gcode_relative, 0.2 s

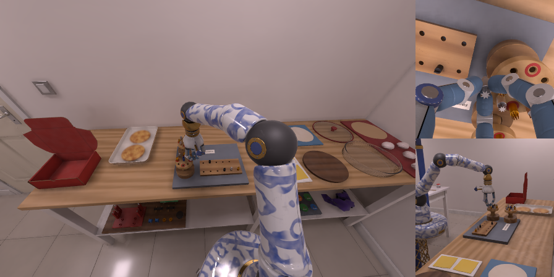R 474 297 158, 1 0 -100, 5 100 0, 8, tips 0 -11 146, 11 6 146, -10 6 146. Base. Camera 23 164 686, 74 11 -66, 15 -99 0

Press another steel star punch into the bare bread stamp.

G91 G1 X-12.0 Y22.5 Z3.9 A0.0 B-0.1 C-0.8 S0.0
